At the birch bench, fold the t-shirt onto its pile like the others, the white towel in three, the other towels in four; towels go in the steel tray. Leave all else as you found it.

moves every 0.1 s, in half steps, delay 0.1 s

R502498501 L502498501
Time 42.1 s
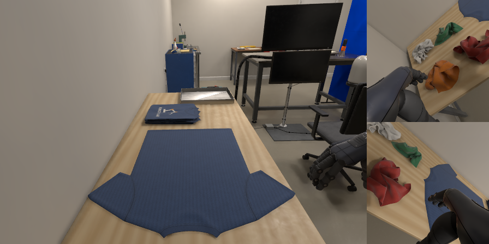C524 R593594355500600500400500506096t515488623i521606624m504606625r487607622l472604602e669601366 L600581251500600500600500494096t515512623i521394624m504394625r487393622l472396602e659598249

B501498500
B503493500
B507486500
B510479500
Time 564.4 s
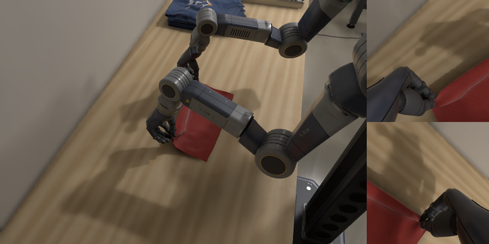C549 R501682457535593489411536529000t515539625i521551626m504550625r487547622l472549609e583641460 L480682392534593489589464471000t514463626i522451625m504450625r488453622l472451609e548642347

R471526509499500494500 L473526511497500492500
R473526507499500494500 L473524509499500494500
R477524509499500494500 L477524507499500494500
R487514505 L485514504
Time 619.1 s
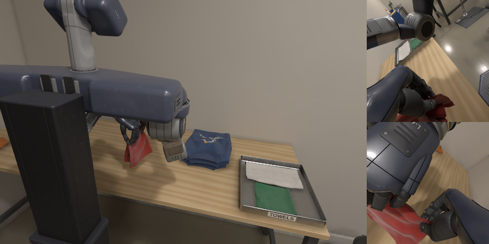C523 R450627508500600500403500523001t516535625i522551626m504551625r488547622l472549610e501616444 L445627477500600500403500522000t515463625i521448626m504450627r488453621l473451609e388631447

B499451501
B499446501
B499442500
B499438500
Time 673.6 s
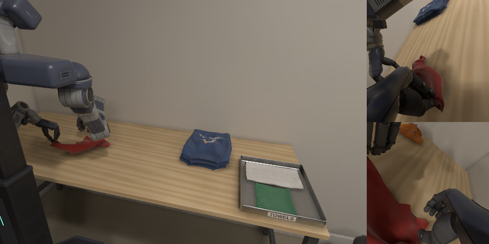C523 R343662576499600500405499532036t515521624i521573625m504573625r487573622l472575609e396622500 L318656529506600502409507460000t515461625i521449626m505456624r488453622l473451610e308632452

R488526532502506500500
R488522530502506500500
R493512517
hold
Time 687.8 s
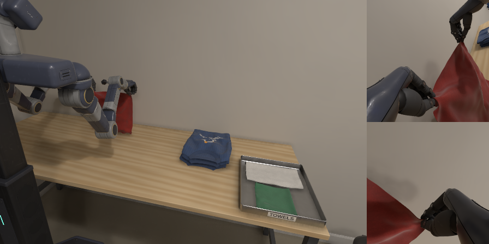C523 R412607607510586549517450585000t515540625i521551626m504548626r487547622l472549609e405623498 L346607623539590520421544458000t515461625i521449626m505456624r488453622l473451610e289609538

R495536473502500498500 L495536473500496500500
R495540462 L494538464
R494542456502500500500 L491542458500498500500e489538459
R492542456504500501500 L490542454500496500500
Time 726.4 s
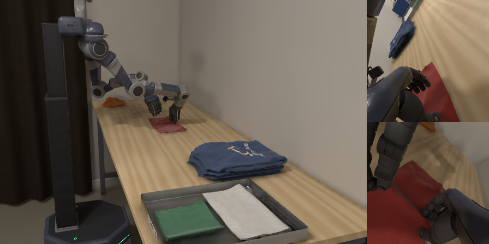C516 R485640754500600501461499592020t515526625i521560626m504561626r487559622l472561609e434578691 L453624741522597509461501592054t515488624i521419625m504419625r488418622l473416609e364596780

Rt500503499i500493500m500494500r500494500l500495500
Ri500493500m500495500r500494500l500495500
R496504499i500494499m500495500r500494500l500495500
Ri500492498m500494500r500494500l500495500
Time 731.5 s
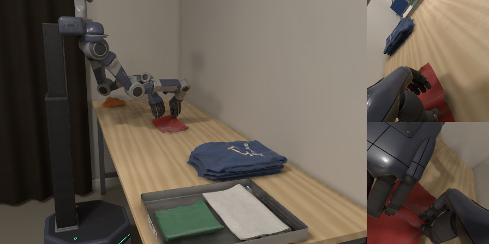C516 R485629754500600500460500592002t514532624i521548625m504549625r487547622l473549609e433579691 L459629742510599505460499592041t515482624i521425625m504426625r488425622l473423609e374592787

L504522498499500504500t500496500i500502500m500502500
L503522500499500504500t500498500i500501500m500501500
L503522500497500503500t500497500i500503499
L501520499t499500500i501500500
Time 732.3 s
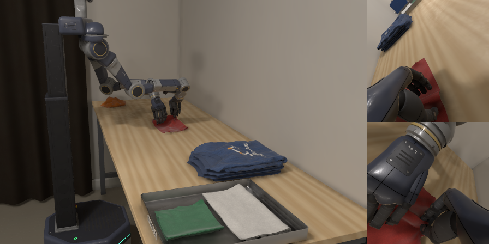C516 R484629754500600500460500592002t514532624i521548625m504549625r487547622l473549609e433579691 L460638742506600502460500592037t515479624i521427625m504427625r488426622l473425609e376592786

L499508499
L499502499500500500500
hold
hold
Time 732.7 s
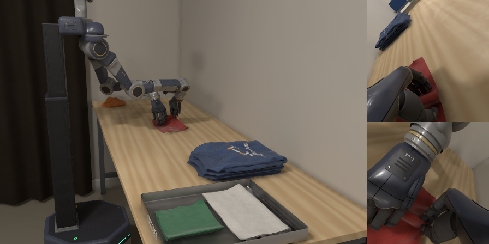C516 R484629754500600500460500592002t514532624i521548625m504549625r487547622l473549609e433579691 L460639742505600502460500592037t515479624i521427625m504427625r488426622l473425609e376592786

hold
L499502499
hold
L499502499
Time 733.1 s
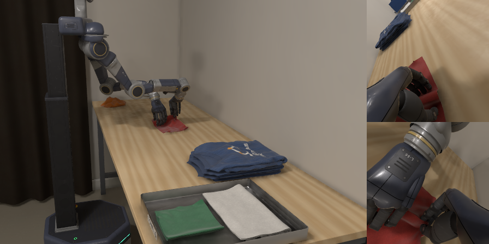C516 R484629754500600500460500592002t514532624i521548625m504549625r487547622l473549609e433579691 L460640742505600502460500592037t515479624i521427625m504427625r488426622l473425609e376592786

L499502499
hold
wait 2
Lt500496500i500504500m500505500r500505500l500505500
L497502500
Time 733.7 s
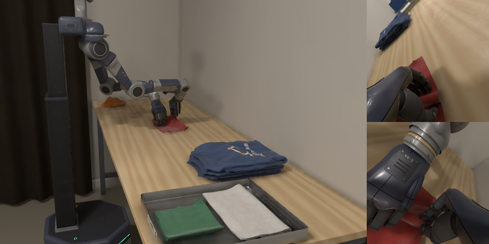C516 R484629754500600500460500592002t514532624i521548625m504549625r487547622l473549609e433579691 L460640742505600502460500592036t515479624i521428625m504428625r488427622l473426609e376592786

Lm500505500r500505500l500505500
Lt500497500i500504500m500505500r500505500l500505500
Lt500497500m500505500r500505500l500505500
L499502499t500497500i500504500m500505500r500505500l500505500
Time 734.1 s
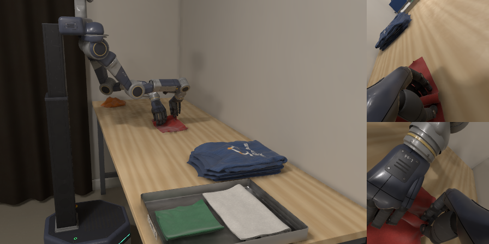C516 R484629754500600500460500592002t514532624i521548625m504549625r487547622l473549609e433579691 L460640742505600502460500592026t515475624i521432625m504435625r488434622l472433609e376592786

Lt500496500i500504500m500505500r500505500l500505500
Li500504500m500505499r500505500l500505500
Lt501496500i500504500m500506499r500505500l500505500
Lt501496500i500504500m500505500r500505500l500505500
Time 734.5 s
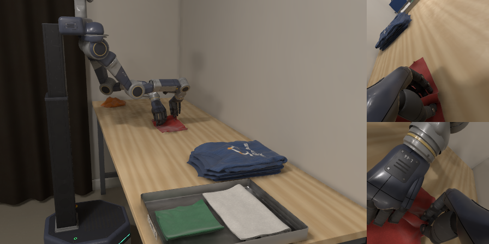C516 R484629754500600500460500592002t514532624i521548625m504549625r487547622l473549609e433579691 L460640742505600502460500592018t515471624i521437625m504441625r488440622l472439609e376592786

Lt500496500i500504500m500504500r500505500l500505500
Lt500496500i500504500m500505500r500505500l500505500
Lt500495500i500504500m500506500r500505500l500505500
Lt500494500i500504500r500505500l500505500
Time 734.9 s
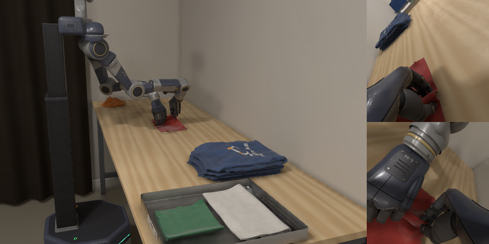C516 R484629754500600500460500592002t514532624i521548625m504549625r487547622l473549609e433579691 L460640742505600502460500592011t515469625i521441625m504445626r488446622l472445609e376592786

Lt500494500i500505500m500506499r500506500l500505500
Lt500498500i500506500m500507499r500505500l501505500
Li500506500m500507499
L497504500t500498499i500508499
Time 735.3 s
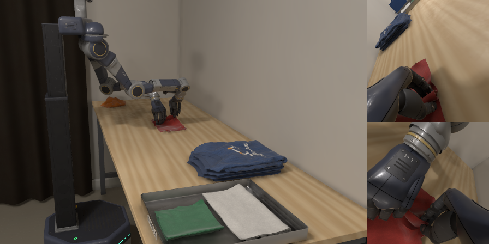C516 R484629754500600500460500592002t514532624i521548625m504549625r487547622l473549609e433579691 L460640742505600502460500592007t515469626i521444626m504449627r487452622l472451609e376592786

Ri499493497 L499502501i500508499
Lt500494499
Lt501489497m501504498
Lt501484496i499505498m501505498
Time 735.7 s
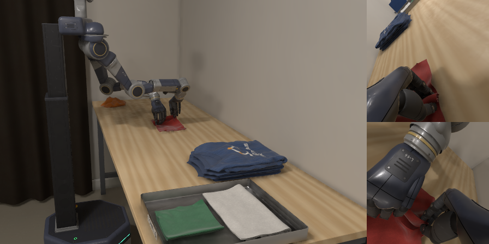C516 R484629754500600500460500592002t514533624i521549625m504549625r487547622l473549609e433579691 L460640742505600502461500592004t515470625i521450626m504451626r487452622l473451609e376592786

Lt501482495i499505497m501505497
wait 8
L499500499
hold
L499502499
hold
hold
hold
hold
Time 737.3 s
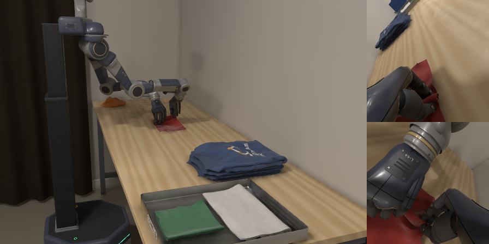C516 R484629754500600500460500592002t514533624i521549625m504549625r487547622l473549609e433579691 L460640742505600502461500592003t514469625i521450625m504452626r487452622l473451609e376592786

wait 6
R499496499 L496494499
R499494499 L496484499499500501500
R499492501 L496476499497502503500
R499492501 L496472499
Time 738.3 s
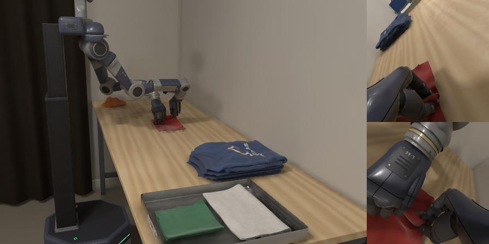C516 R484629754500600500460500592002t514533624i521549625m504549625r487547622l473549609e433579691 L460637742504600501461500592003t514468625i521450625m504452626r487453622l473451609e377592787

R497494500 L494468500499500504500
R497494500 L494466500499500504500
R496488502500502500500 L496462499499500504500
R497478500 L496458499
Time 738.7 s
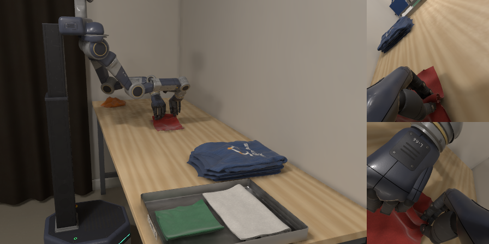C516 R484627754500600500461500592002t514533624i521549625m504549625r487547622l473549609e433579692 L459630742501600500461500592002t514468625i521450625m504452626r487452622l473451609e378590788

R497468500t502512497 L496452499
R497456500 L496446496
R497448500 L496444496
R496444499 L494442497
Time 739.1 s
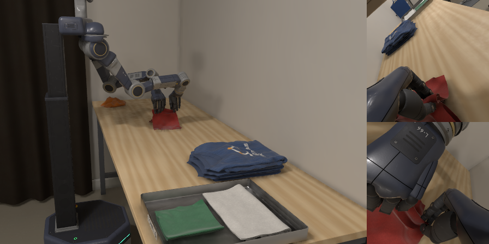C516 R484618755500600500461500592001t514533624i521549625m504550626r487547622l473549609e433578692 L458619742501600500461500592002t514468625i521450625m504452626r487452622l473451609e381589790

R493442499 L492442500
R489442503 L487444502499502501500e516482518
R480444506 L480446506e510484521
R475446509500502500500 L473446511501502501500
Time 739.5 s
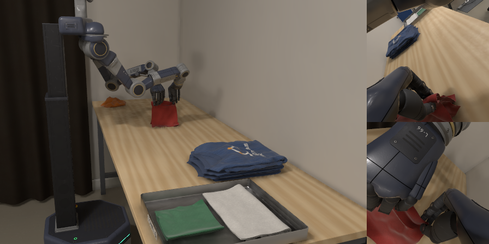C516 R482606755500600500461500592001t514533624i521549625m504550626r487547622l473549609e434577694 L456606743500600499462501592002t514468625i521450625m504452626r487452622l473451609e383586794

R471448511500504500500 L469448512
R471450511 L468448514500504500500
R468454511500502500500 L466452515
R466458509500504500500 L465458514500504500500
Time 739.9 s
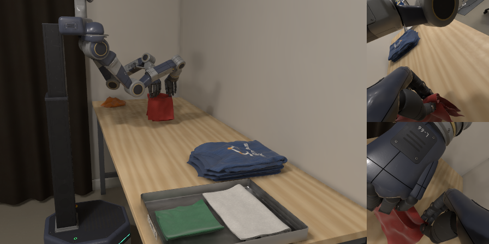C516 R475595758500600500463500593001t514533624i521549625m504550626r487547622l473549609e432577696 L449595746500600500464500593002t514468625i521450625m504452626r487452622l473451609e383584797

R461466510 L461468512
R458476507499502501500 L456476511501502501500
R456482508499502501500 L454482508501504501500
R459486505500504500500 L456486508
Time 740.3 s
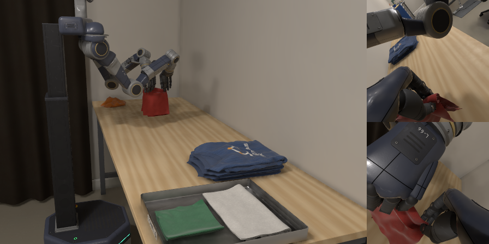C516 R467589760500600500466500594001t514533624i521549625m504550626r487547622l473549609e428578698 L440590749500600500466500594002t514468625i521450625m504452626r487452622l473451609e379585797

R473492502 L472492504
hold
hold
hold
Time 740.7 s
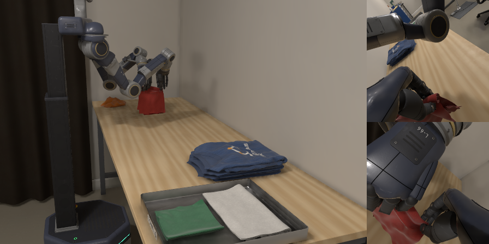C516 R463588761500600500467500594001t514533624i521549625m504550626r487547622l473549609e427580698 L437589750500600500467500594002t514468625i521450625m504452626r487452622l473451609e377586797

hold
hold
hold
L497498497
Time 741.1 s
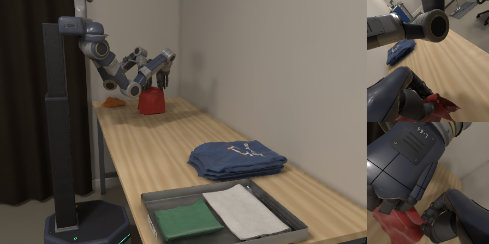C516 R463588761500600500467500594001t514533624i521549625m504550626r487547622l473549609e427580698 L437589749500600500467500594002t514468625i521450625m504452626r487452622l473451609e378586797

L497498497
hold
hold
R499498499
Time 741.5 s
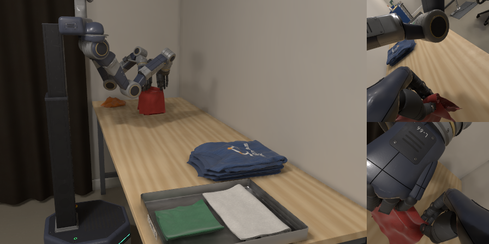C516 R463588761500600500467500594001t514533624i521549625m504550626r487547622l473549609e427580698 L437589749500600500467500594002t514468625i521450625m504452626r487452622l473451609e378586797

hold
hold
hold
hold
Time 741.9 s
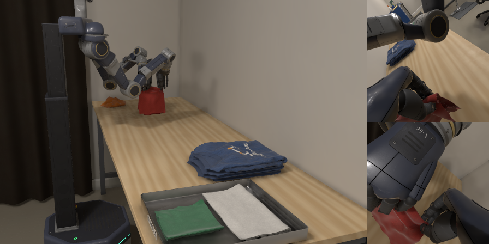C516 R463588761500600500467500594001t514533624i521549625m504550626r487547622l473549609e427580698 L437589749500600500467500594002t514468625i521450625m504452626r487452622l473451609e378586797

hold
hold
B499497500
B496490500
B493481500
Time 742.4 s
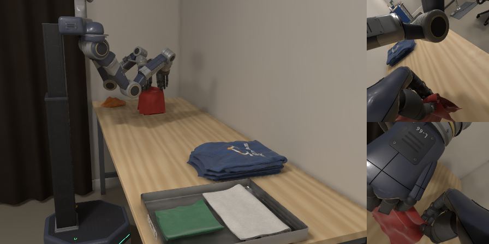C516 R463588760500600500467500594001t514533624i521549625m504550626r487547622l473549609e427580696 L437589748499600500467500594002t514468625i521450625m504452626r487452622l473451609e377586795

B489472501
B486464501
B483456500
B481450500
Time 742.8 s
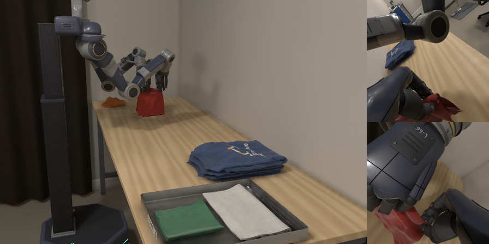C516 R463588743500600500467500594001t514533624i521549625m504550626r487547622l473549609e426580679 L436589731500600500467500594002t514468625i521450625m504452626r487452622l473451609e377586779

B479445501
L499498499 B478441501
B477438501
B476437501
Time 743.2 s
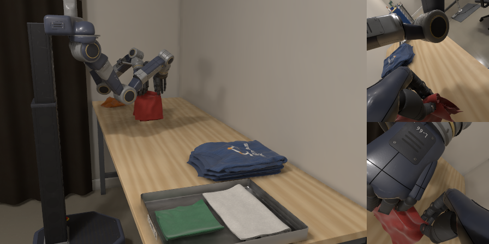C516 R462588716500600500466500594001t514533624i521549625m504550626r487547622l473549609e426580652 L436589704500600500466500594002t514468625i521450625m504452626r487452622l473451609e376586752

B475437501
B476437501
B477440501
B479444500
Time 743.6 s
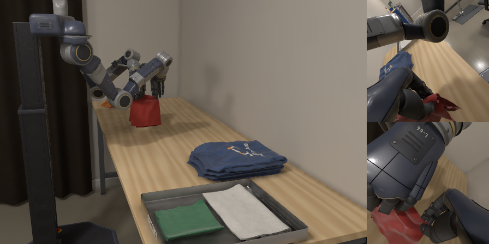C516 R461588686500600500466500594001t514533624i521549625m504550626r487547622l473549609e425580623 L435589675500600500466500594002t514468625i521450625m504452626r487452622l473451609e375586723

B480449500
B483455501
B486462501
B489470500
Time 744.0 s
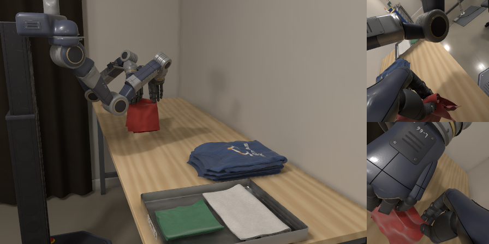C516 R461588664500600500466500594001t514533624i521549625m504550626r487547622l473549609e425579602 L435589653499600500466499594002t514468625i521450625m504452626r487452622l473451609e375586701

B491478500
B495487500
B498495500
B500496500
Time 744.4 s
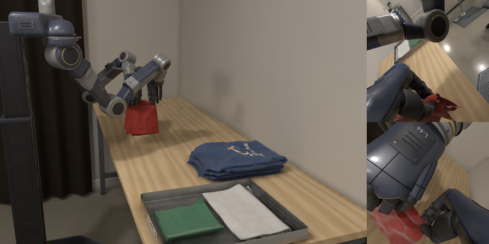C516 R461588657500600500466500594001t514533624i521549625m504550626r487547622l473549609e425579595 L434589646499600501466499594002t514468625i521450625m504452626r487452622l473451609e375586694

B500490501
B500482501
B499475500
B499469500
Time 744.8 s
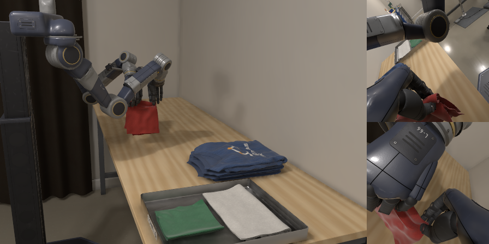C516 R463588652500600500466500594001t514533624i521549625m504550626r487547622l473549609e427580588 L436589641500600500466500594002t514468625i521450625m504452626r487452622l473451609e377586687

B500463500
B500457500
B499452501
B499448501
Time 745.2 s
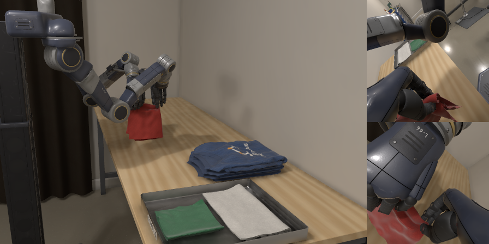C516 R469588635500600500466500594001t514533624i521549625m504550626r487547622l473549609e433580571 L443589623500600500466500594002t514468625i521450625m504452626r487452622l473451609e383586670

B499443500
B499439500
B499435501
B499433501
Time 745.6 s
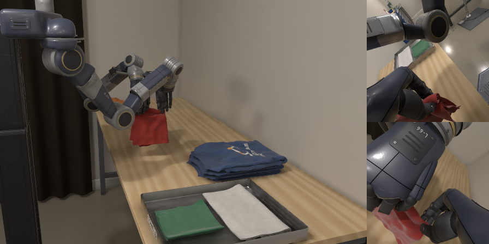C516 R477588610500600500466500594001t514533624i521549625m504550626r487547622l473549609e442580546 L451589598500600500466500594002t514468625i521450625m504452626r487452622l473451609e391586645

B499431501
B499429501
B499428501
B499428500
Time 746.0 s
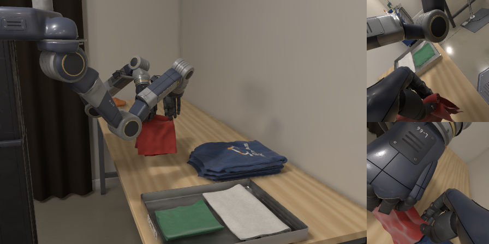C516 R487588581500600500465500594001t514533624i521549625m504550626r487547622l473549609e452580517 L461589569500600500465500594002t514468625i521450625m504452626r487452622l473451609e401586616

B499428500
B499429501
B499431501
B499434501
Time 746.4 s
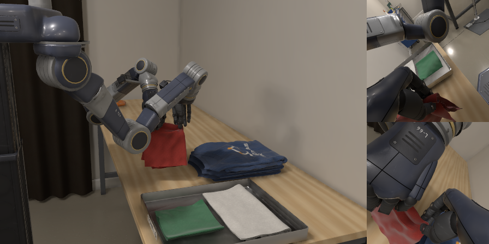C516 R498588551500600500465500594001t514533624i521549625m504550626r487547622l473549609e462580488 L472589539499600500465500594002t514468625i521450625m504452626r487452622l473451609e411586586

B499437501
B499440500
B499444500
B500448501
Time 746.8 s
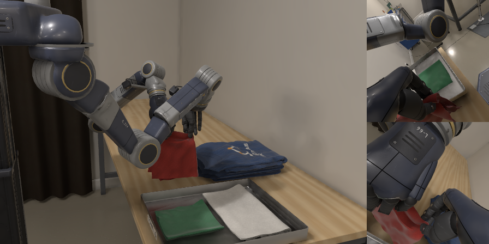C516 R507588526500600500465500594001t514533624i521549625m504550626r487547622l473549609e471580463 L481589514499600500465500594002t514468625i521450625m504452626r487452622l473451609e420586561

B500453501
B499459500
B499465500
B500471500
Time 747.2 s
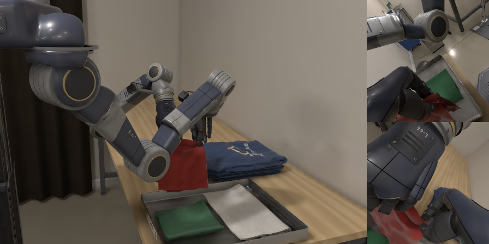C516 R513588509500600500465500594001t514533624i521549625m504550626r487547622l473549609e478580445 L487589497499600500465499594002t514468625i521450625m504452626r487452622l473451609e426586544

B500477501
B500484500
B500490500
hold
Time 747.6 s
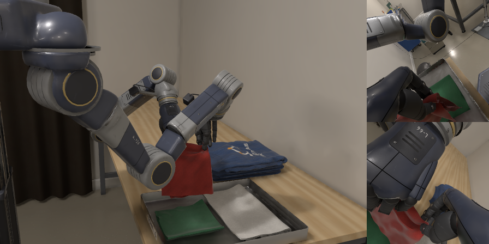C516 R516588501500600500465500594001t514533624i521549625m504550626r487547622l473549609e480580438 L490589490499600500465499594002t514468625i521450625m504452626r487452622l473451609e429586537

hold
hold
hold
hold
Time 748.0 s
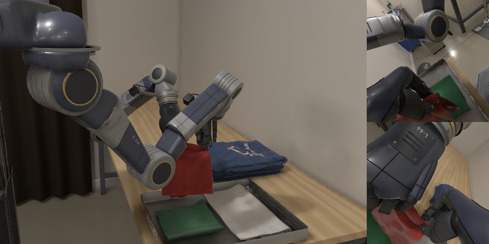C516 R515588502500600500465500594001t514533624i521549625m504550626r487547622l473549609e480580438 L489589490500600500465500594002t514468625i521450625m504452626r487452622l473451609e429586537

hold
hold
hold
hold
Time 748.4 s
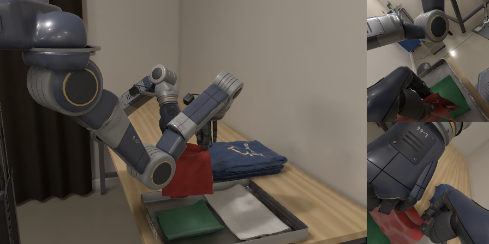C516 R516588502500600500465500594001t514533624i521549625m504550626r487547622l473549609e480580438 L489589490500600500465500594002t514468625i521450625m504452626r487452622l473451609e429586537

hold
hold
hold
hold
